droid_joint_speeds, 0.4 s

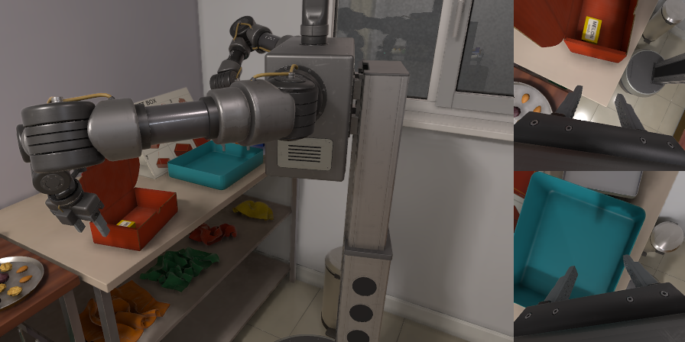R joints 108 46 -141 134 -72 -25 67, 371 -429 109, 10 -34 -94, -96 -28 0, 84. L joints 93 43 -109 93 -55 17 -132, 549 250 129, -2 -41 -91, -100 6 -1, 60. Torso joints 822. Base. Camera -32 982 649, 20 -89 -40, -98 -22 -1

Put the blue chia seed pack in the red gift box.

[0.08, 0.85, 0.14, -0.64, -0.13, 0.14, -0.77, 0.24, -0.01, 0.00, 0.00, -0.01, 0.01, 0.00, -0.01, 0.45, 0.006, 0.000, 0.000, 0.000]
